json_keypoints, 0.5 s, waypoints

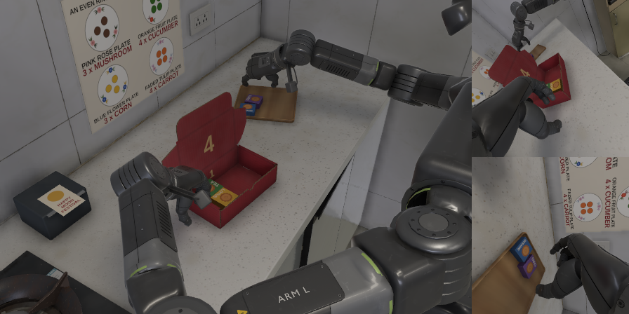R 649 -360 106, 30 -51 -81, 86 51 0, 46, tips 15 5 125, 15 88 126, 7 44 74, -10 40 66, -21 39 60. L 461 182 121, 2 -14 -99, -17 98 -14, 40, tips 15 -19 124, 24 -74 125, 6 -74 125, -10 -40 66, -21 -39 60. Base. Camera 14 676 777, 45 -65 -62, -82 -57 0
{"right": {"points": [613.8, -299.5, 203.7, 621.2, -376.8, 106.6, 677.6, -343.4, 106.3], "thumb": [15.2, 5.3, 124.6], "index": [15.2, 88.0, 125.6], "middle": [6.6, 43.8, 73.8], "ring": [-10.2, 40.5, 66.1], "little": [-21.2, 38.6, 59.6]}, "left": {"points": [458.7, 198.4, 239.8, 455.8, 211.2, 116.9, 466.0, 153.0, 125.0], "thumb": [14.9, -19.3, 124.2], "index": [23.9, -73.9, 125.3], "middle": [6.2, -73.8, 124.9], "ring": [-10.0, -39.8, 66.2], "little": [-21.3, -39.0, 59.6]}, "base": [0.0, 0.0, 0.000]}

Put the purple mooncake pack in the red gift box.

{"right": {"points": [657.4, -316.4, 186.1, 649.8, -394.2, 89.4, 711.6, -372.8, 89.4], "thumb": [15.2, 5.1, 124.6], "index": [15.3, 88.2, 125.6], "ring": [-10.4, 40.1, 66.0], "little": [-20.9, 38.6, 59.6]}, "left": {"points": [458.8, 198.5, 239.8, 455.8, 210.9, 116.8, 466.0, 153.2, 125.0], "thumb": [14.6, -19.2, 123.9], "index": [23.6, -74.6, 125.5], "middle": [6.1, -74.6, 125.1], "ring": [-10.0, -39.8, 66.0], "little": [-21.2, -39.2, 59.5]}, "base": [0.0, 0.1, 0.000]}
